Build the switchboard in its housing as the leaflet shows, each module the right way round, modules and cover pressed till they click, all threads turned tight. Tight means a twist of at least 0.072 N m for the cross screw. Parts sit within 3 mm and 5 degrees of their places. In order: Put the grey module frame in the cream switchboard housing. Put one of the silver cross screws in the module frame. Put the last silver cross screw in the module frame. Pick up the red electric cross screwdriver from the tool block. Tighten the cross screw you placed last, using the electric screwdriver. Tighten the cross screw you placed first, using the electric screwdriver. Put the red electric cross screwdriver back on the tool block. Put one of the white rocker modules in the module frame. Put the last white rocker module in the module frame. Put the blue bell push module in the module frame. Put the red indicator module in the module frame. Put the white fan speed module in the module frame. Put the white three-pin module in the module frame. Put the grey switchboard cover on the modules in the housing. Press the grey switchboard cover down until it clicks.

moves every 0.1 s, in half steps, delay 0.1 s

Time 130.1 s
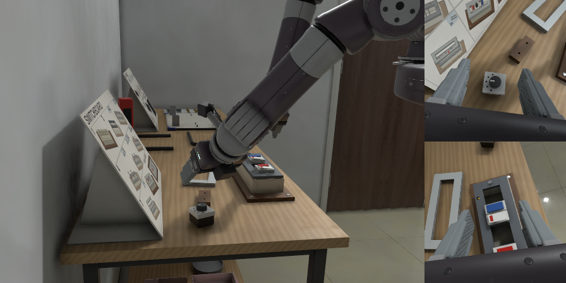C514 R533557516495570571600501506063e559452473 L489566445463565567588500548067e562482395

R493466597501514498500 L502538521502498501500
R499482553502508501500 L503516507
R502492514502502501503 L503502500
hold
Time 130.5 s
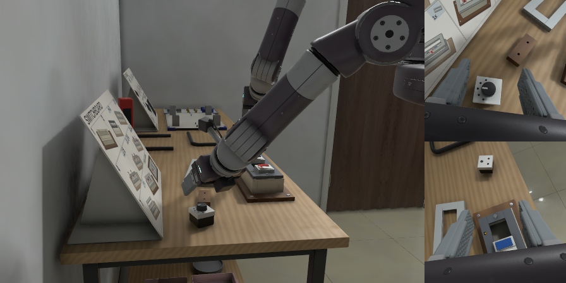C514 R531552532501570571600500498064e559447486 L489573450462564567587500549067e562491399

hold
hold
hold
hold
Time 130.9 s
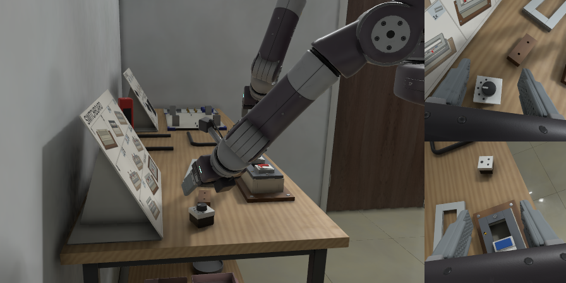C514 R531552532501570571600500498066e559448486 L489573450462564567587500549067e562491399

hold
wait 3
L502496497
R502498497
hold
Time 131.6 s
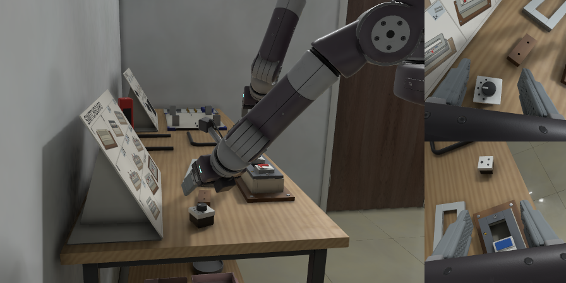C514 R531552532501570571600500498066e559448486 L489573450462564567587500549067e562491399

hold
hold
R500496522502504501500 L502512497500498500496
R497496547502506501500 L502528494500498500492
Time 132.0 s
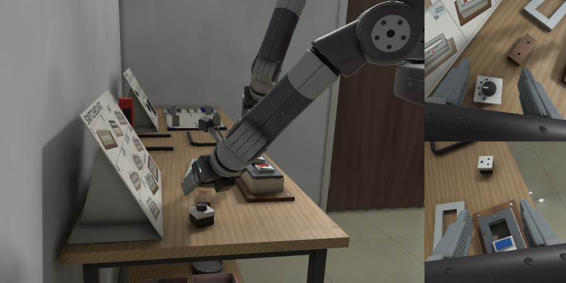C514 R531552532501570571600500498066e559448486 L489573450462564567587500549067e562491399

R497496571500508500500 L502536494
R493496590500512500500 L503538495
R492498602500514500500 L503534495
R492498606499512502500 L502526497
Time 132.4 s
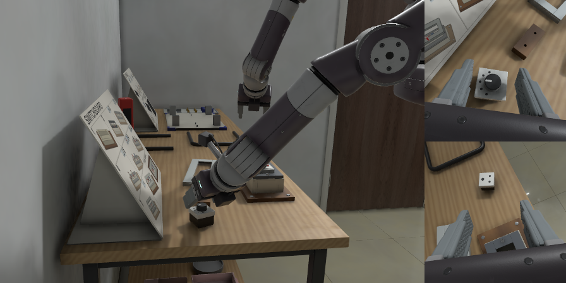C514 R530552549507570571600500490066e559450495 L489582449462564567587500550059e563498399

R492502606499512502500 L501512498
R492508606502514501500 L504502498500498500474
R492514599502514501500
R493520588502514501500
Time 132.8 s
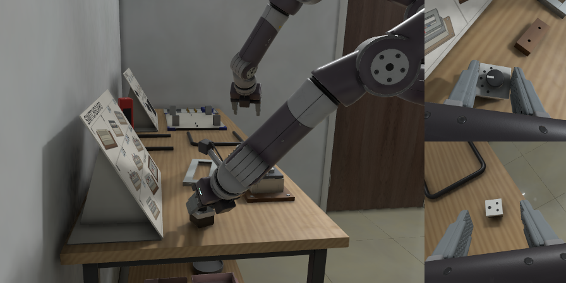C514 R527554572515570569598500480066e558457509 L489584448461564566586500551044e563503398

R496524565502512501500
R499522540500508503500
R500510517500504503500
hold
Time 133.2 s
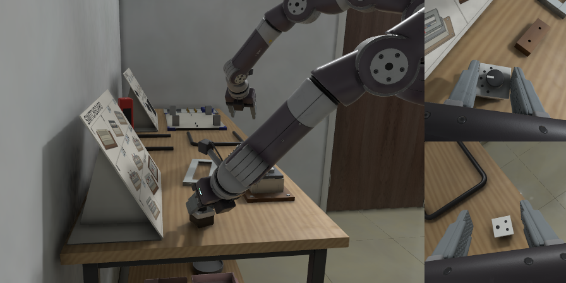C514 R526559585520571568596500472066e558469518 L489585448461564566586500551044e563502398

R501496498
hold
hold
L502472501
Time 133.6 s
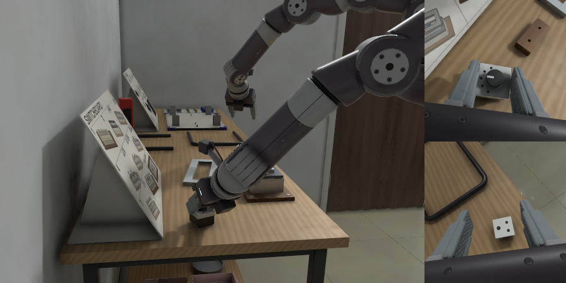C514 R526559585520571568596500472066e558470518 L489585448462564566586500551044e563502398

L507444505500502500500
L518418523500508500500
L533404543500512500500
L547408565500516500500
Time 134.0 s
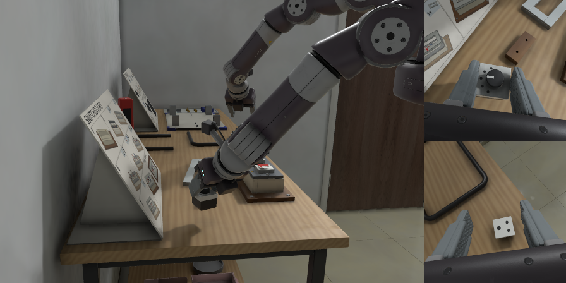C514 R526559585520571568596500472066e558470518 L491572452463564567588500548044e563492400

L558424582500516500500
L565444592501516498500
L571458598501516498500
L573470602500516500500
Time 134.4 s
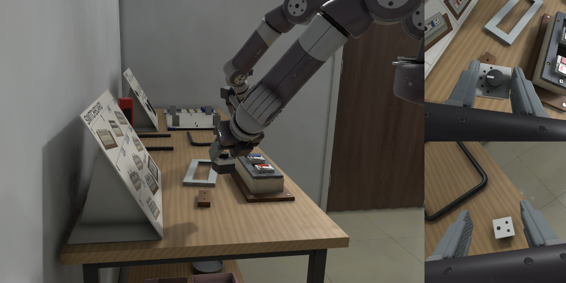C514 R526559585520571568596500472066e558470518 L506557472472564571593500537044e569473411

L572482604500514500500
L574496603503514500500
L574506600503514500500
L570518595500516500500
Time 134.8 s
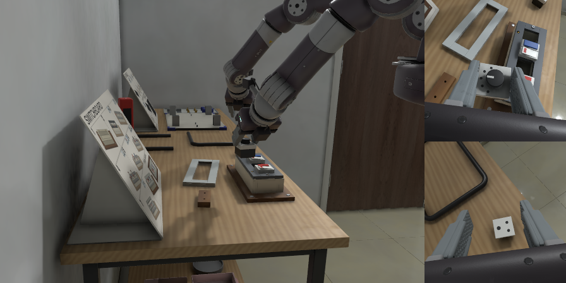C514 R526559585520571568596500472066e558470518 L521556495479564574596500527044e576473423

L561528587500516500500
L547532565502514501500
L533528540502510501500
L517516517
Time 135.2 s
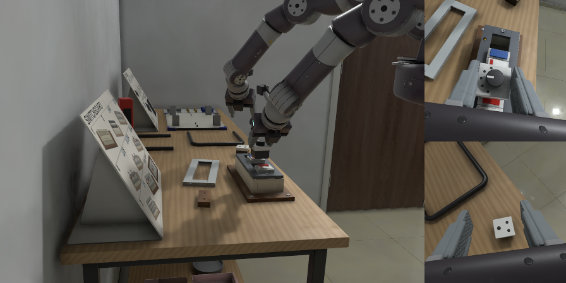C514 R526559585520571568596500472066e558470518 L531563510487565575598500517044e579481431

L508504503502502501500
L504498498
hold
hold
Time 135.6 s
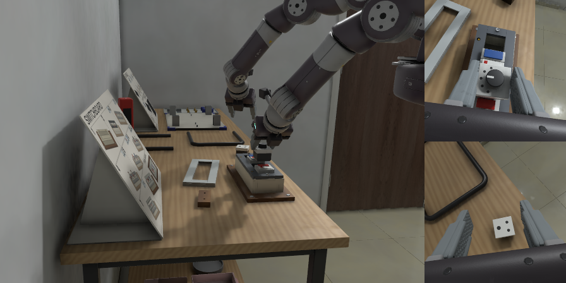C514 R526559585520571568596500472066e558470518 L532564511487564576599500516044e579482431

L499498502500502500500
L497500505
L497502505500502500500
L499506502
L501508498
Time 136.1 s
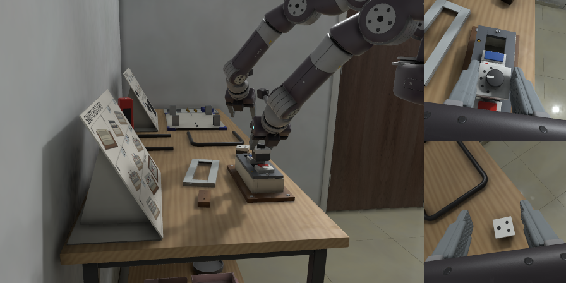C514 R526559585520571568596500472066e558470518 L531565512489564576599500515044e578484432

L502508497
L504508498
L504508498
L504508498
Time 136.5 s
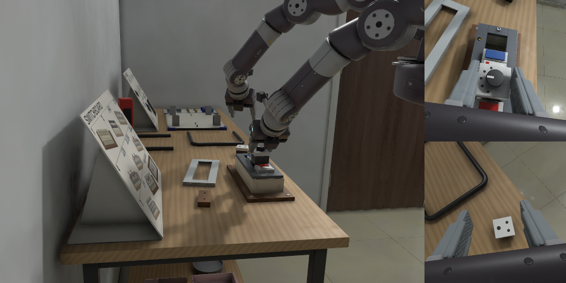C514 R526559585520571568596500472066e558470518 L531567512489564576599500515044e578486432

L502508497
L502510497
L502506497
hold
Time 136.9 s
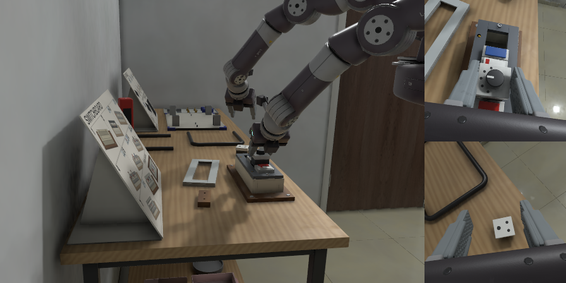C514 R526559585520571568596500472066e558470518 L531570512489564576599500515044e578488432

hold
L503510500
L503524500
L504528498
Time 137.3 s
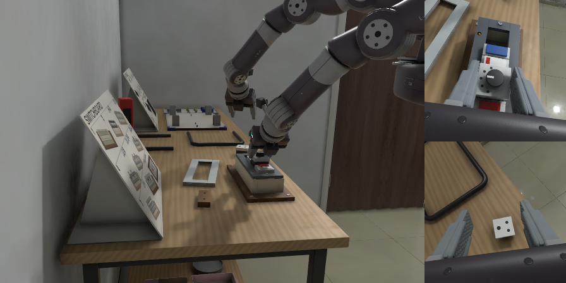C514 R526559585520571568596500472066e558470518 L531572512489565576599500515044e578490432

L502522497
L502520497
L504520498
L504522498
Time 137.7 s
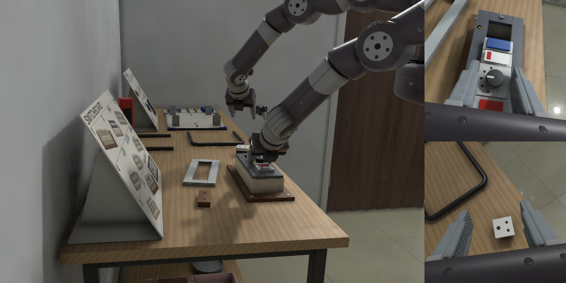C514 R527559585520571568596501472066e558470518 L531575512488564576599500515044e578495432

hold
hold
hold
hold
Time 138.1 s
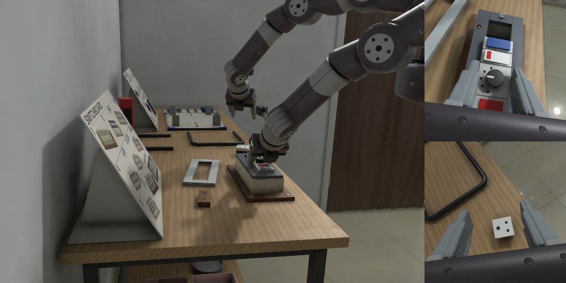C514 R527559585520571568596501472066e557471518 L531575512488563576599500515044e578496432

L504506498
L504494498500500500500
L504492498
hold
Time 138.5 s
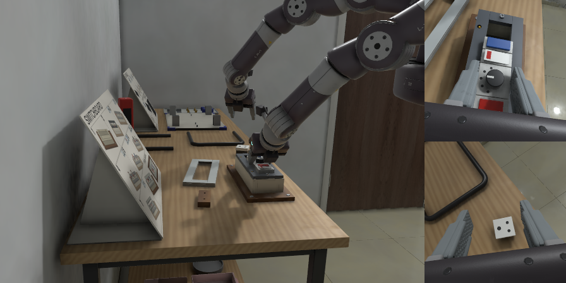C514 R526560586520571568596500472066e557471518 L531575512489564576599500515044e578495431

hold
hold
hold
L504496498
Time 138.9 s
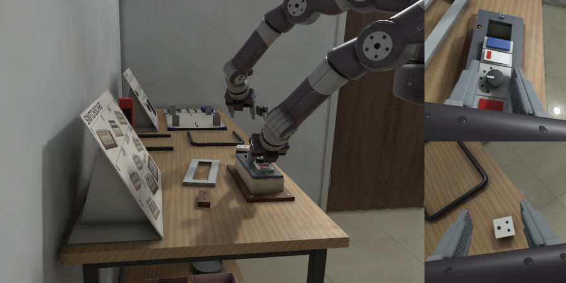C514 R526559585520571568596500472066e558470518 L531575512488564576599500515044e578495432

hold
hold
hold
hold
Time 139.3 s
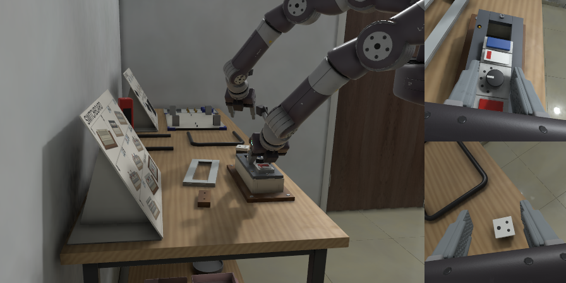C514 R526559585520571568596500472066e558470518 L531575512488564576599500515044e578495432

hold
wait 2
L504498498500500500514
hold
hold
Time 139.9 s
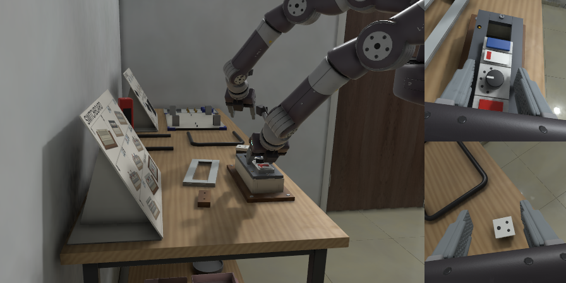C514 R526559585520571568596500472066e558470518 L531575512488564576599500515058e578495432

R504510501500498500500 L502482497
R505526506500494500500 L502456497500500500507
R507548507500494500500 L501430488500498500500
R507566505500496500500 L501412474498494499508
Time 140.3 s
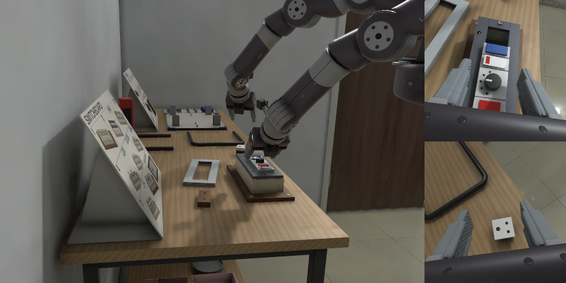C514 R527563586518571568597500474066e558472519 L531569511488563576599500515065e578491432

R506564502 L502406452497488500500
R503550500502498501500 L502410431496486499507
R504530498 L504420410497486498500
L504434400497488498500
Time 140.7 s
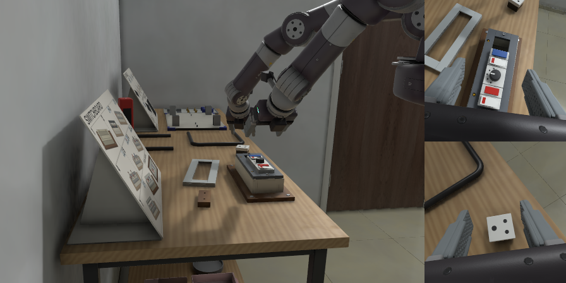C514 R527576587518571569597500475066e558485519 L531550500481564574597501524080e581469426

R501498498500498500500 L503456422497492498500
R501498498 L504482463497496498500
hold
hold
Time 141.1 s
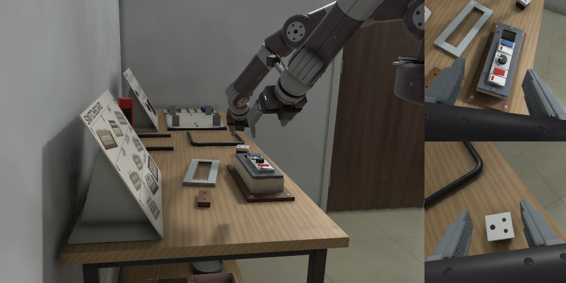C514 R527577587517571569597500476066e558486520 L531543487478566572596500530080e584456418

R503502500502500501494 L503496492500500500504
R502520497 L504490473500496500500
R502540497 L503486453498490499504
R503546500 L502486428497486498500
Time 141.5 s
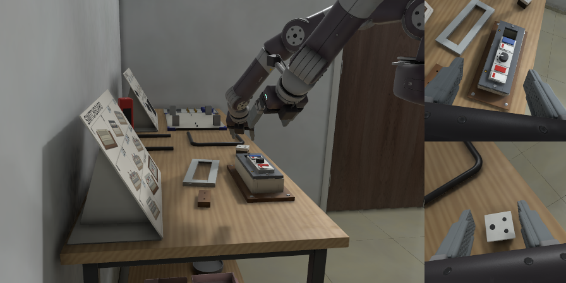C514 R527581587517570569597500476060e558489519 L531542484476566571595500532088e584455417

R503542500 L502486406496486499503
R501524498 L504488396496488499500
R501506498499498502472 L505490389497488498503
R501496498 L503492387498488499500
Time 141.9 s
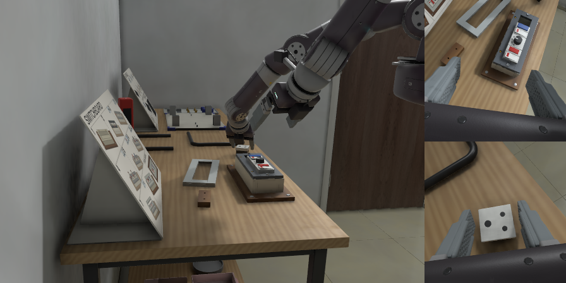C514 R527588587517571569597500476052e559499519 L531539461469568566591500542094e588446404

L503496387498490499500
L506500387497490498500
L506502387497490498500
L505504389497488498500
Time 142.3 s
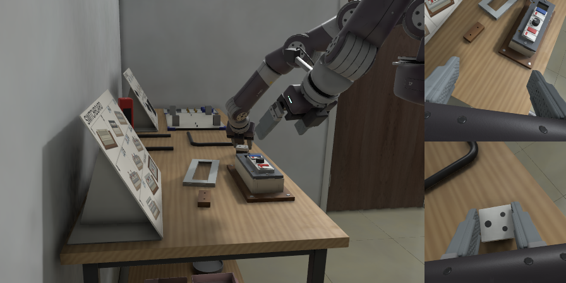C514 R527588587517571569597500477044e559499519 L531539440465569563588500548094e590443395

L503508387497488498500
L503512395497488498500
L503518405497486498500
L503520426497488498500
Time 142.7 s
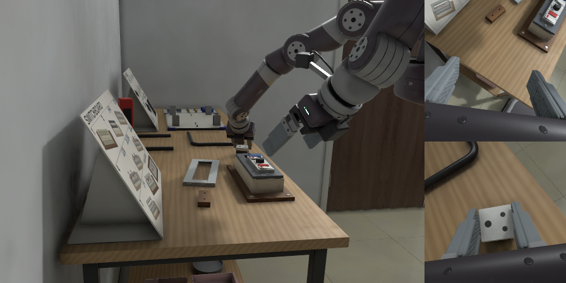C514 R527588587517571569597500477044e559499519 L531541417461571559583500555094e590442384

L504518449498490499500
L504510473498494499500
L502502490
hold
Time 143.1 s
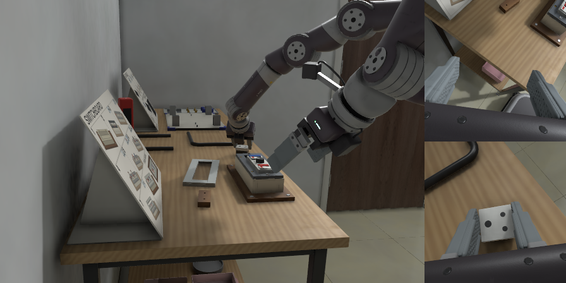C514 R527588587517571569597500477044e559499519 L531544408458572556580500560094e590443379

hold
R502472497
R502444494
R503418478500494500500
R507404459501488498500
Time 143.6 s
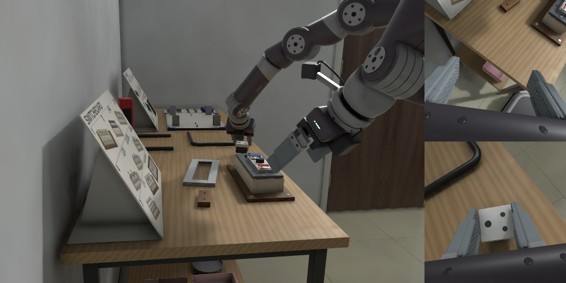C514 R527583587516571569597501477044e559492519 L531544408458572556580500560094e590443379

R510404434501486498500
R509414414500486497500
R509432399500486497500
R511450390498488499500
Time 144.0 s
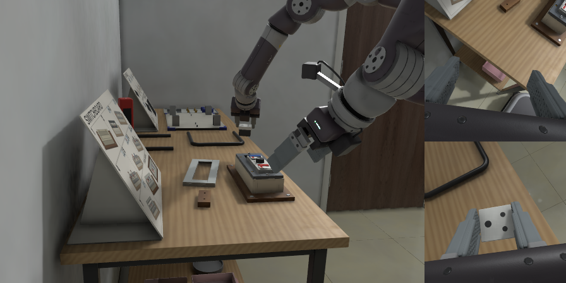C514 R528564574508570571599501488044e559467512 L531544408458572556580500560094e590443379

R513466384498488499500
R512480382500486497500
R512494379500484497500
R510506380498484499500
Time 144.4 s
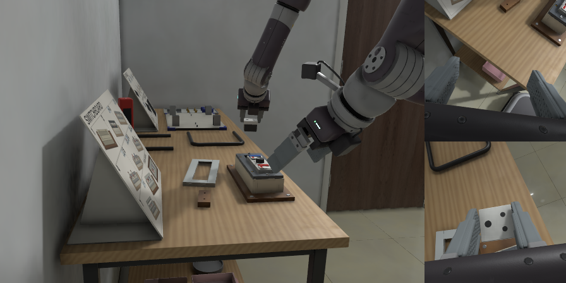C514 R529556550501570571600501498044e560454498 L531544408458572556580500560094e590443379

R510520385498484499500
R509532396500484500500
R508536422500484500500
R506532450498488499500
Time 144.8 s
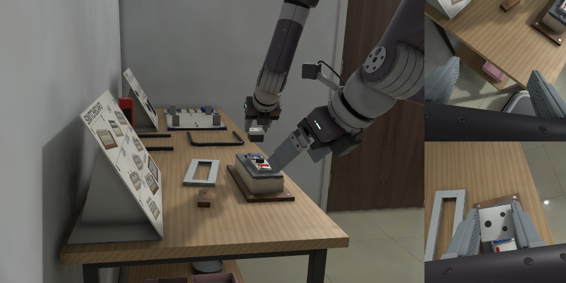C514 R531560526492570571599500510044e560454482 L531544408458572556580500560094e590443379

R504520476498492499500
hold
hold
hold
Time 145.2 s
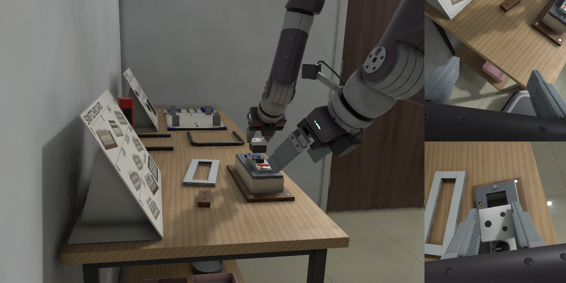C514 R531564520488570570599500517044e560457478 L531544408458572556580500560094e590443379

hold
hold
hold
R502498501
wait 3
R497498518
R495498538
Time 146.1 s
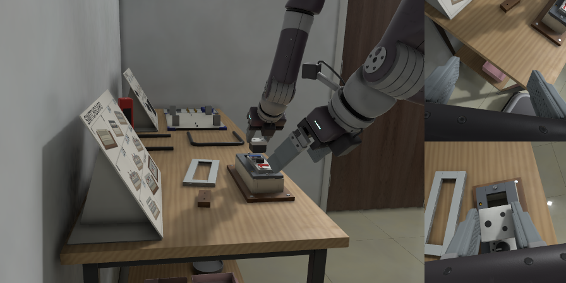C514 R531564521488570570599500517044e559457479 L531544408458572556580500560094e590443379

R494498550499502502500
R495498553
R495504543
R498510528
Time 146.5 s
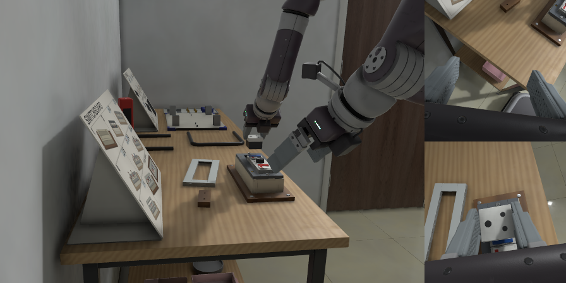C514 R529565531489571570599500516044e560458485 L531544408458572556580500560094e590443379

R501516513
R500520503
R503512500
hold
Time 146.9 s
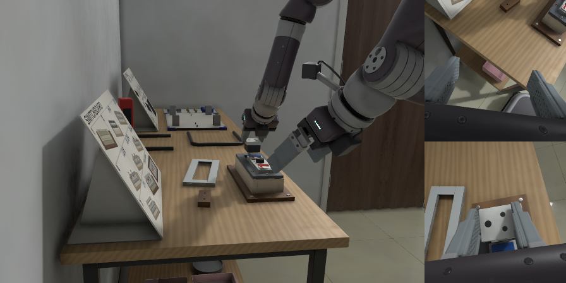C514 R529569533489571570599500516044e559462488 L531544408458572556580500560094e590443379

hold
hold
R501500498
R501504498
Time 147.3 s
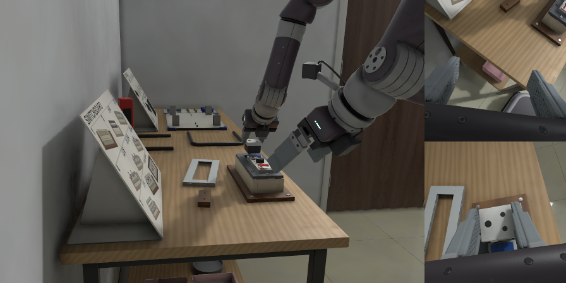C514 R529569533489571570599500516044e559462488 L531544408458572556580500560094e590443379

R501506498
R501508498
R503510500
R503510500
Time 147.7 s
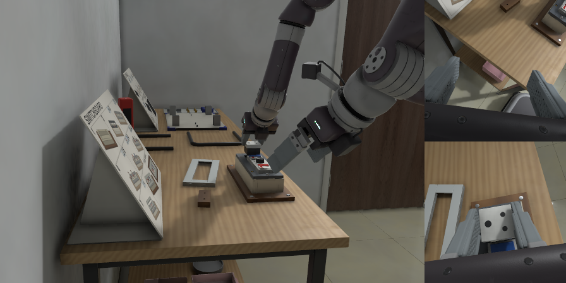C514 R529571533489571570599500516044e558464488 L531544408458572556580500560094e590443379

R503508500
R501508498
hold
R503500500
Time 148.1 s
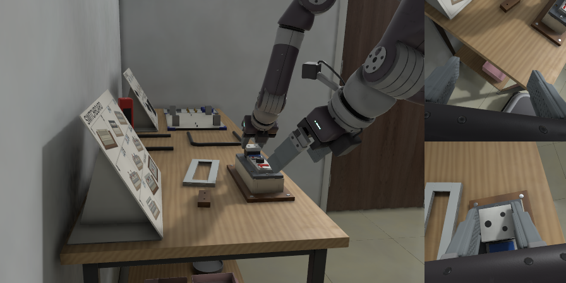C514 R529573533489571570599500516044e558466488 L531544408458572556580500560094e590443379

hold
hold
R500512500
R500524500
R502528501
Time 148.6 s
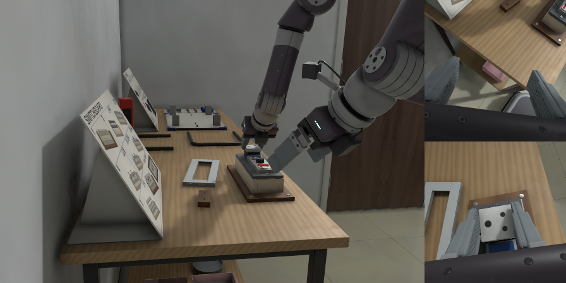C514 R529574533489571570599500516044e558467488 L531544408458572556580500560094e590443379

R502524501
R503518500
R503512500
R502514501
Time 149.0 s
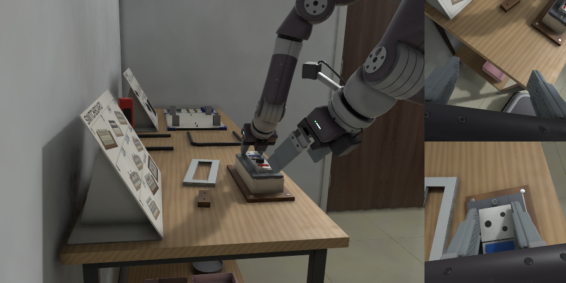C514 R529579533489570570599500516044e557472489 L531544408458572556580500560094e590443379

L499500502
hold
hold
hold
R502504501500500500500
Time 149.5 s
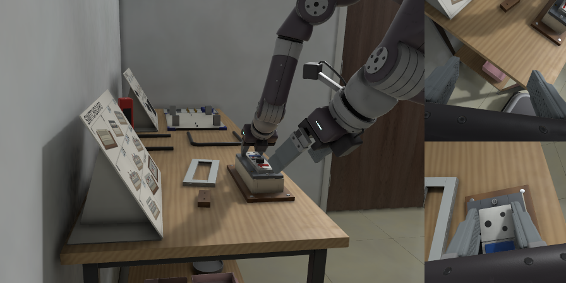C514 R529579533489570570599500516044e557473488 L532544408458572556580500560094e590444379

R502498501
R502496501
hold
hold
